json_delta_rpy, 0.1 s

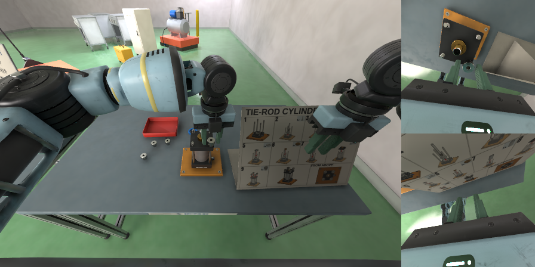R 417 -309 220, 0 1 -100, -7 -100 -1, 26. L 488 -33 176, 0 0 -100, 10 -100 0, 35. Base. Head 0 45. Camera 192 0 502, 71 0 -71, 0 -100 0

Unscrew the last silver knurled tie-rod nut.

{"left": {"rotation": {"roll": -0.1, "pitch": 0.0, "yaw": -7.2}, "grip": 0.16}}
